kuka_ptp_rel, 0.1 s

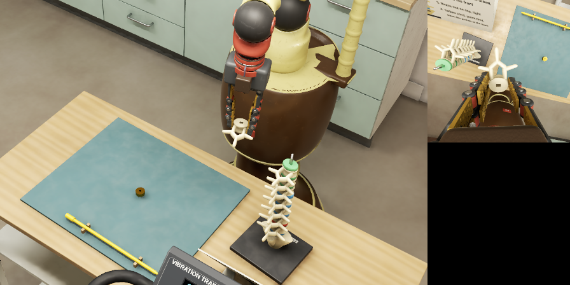R joints -18 5 19 84 -1 72 0, 561 171 405, 0 -1 -100, 32 -95 1, 35. Torso joints 193. Base. Camera 1500 678 1417, -60 -37 -72, -57 82 5

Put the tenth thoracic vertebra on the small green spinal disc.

PTP_REL {A1 -2.15, A2 0.79, A3 -0.47, A4 -1.24, A5 0.03, A6 0.81, A7 6.18}
GRIP(31.3)
